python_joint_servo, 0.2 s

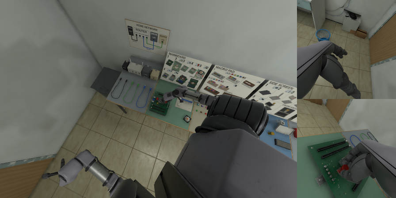R joints -28 37 89 76 -41 -69, 244 -415 70, -1 0 -100, 73 68 -1, 13, tips 15 33 124, 22 61 125, 5 61 125, -12 41 57, -27 39 52. L joints 5 2 94 -35 -81 149, 500 404 282, 75 17 -65, 52 -75 41, 96, tips 15 12 123, 26 -105 124, 5 -106 125, -16 -106 122, -40 -102 103. Torso joints 704. Base. Camera 193 -45 991, 21 -29 -93, -81 -59 0
right.servo_j([-0.482, 0.639, 1.559, 1.323, -0.714, -1.201])
right.gripper.move(0.013)
right.move_thumb(0.015, 0.033, 0.124)
right.move_index(0.022, 0.061, 0.125)
right.move_middle(0.005, 0.061, 0.125)
right.move_ring(-0.012, 0.041, 0.057)
right.move_little(-0.027, 0.039, 0.052)
left.servo_j([0.085, 0.029, 1.642, -0.606, -1.412, 2.598])
left.gripper.move(0.096)
left.move_thumb(0.015, 0.012, 0.123)
left.move_index(0.026, -0.105, 0.124)
left.move_middle(0.005, -0.106, 0.125)
left.move_ring(-0.016, -0.106, 0.122)
left.move_little(-0.040, -0.102, 0.103)
torso.move(0.704)
base.move(0.000, 0.000, 0.000)

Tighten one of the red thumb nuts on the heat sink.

right.servo_j([-0.568, 0.549, 1.633, 0.944, -0.481, -0.637])
right.gripper.move(0.001)
right.move_thumb(0.019, 0.062, 0.111)
right.move_index(0.021, 0.045, 0.119)
right.move_middle(0.005, 0.048, 0.119)
right.move_ring(-0.012, 0.042, 0.056)
left.servo_j([0.086, 0.026, 1.641, -0.609, -1.411, 2.599])
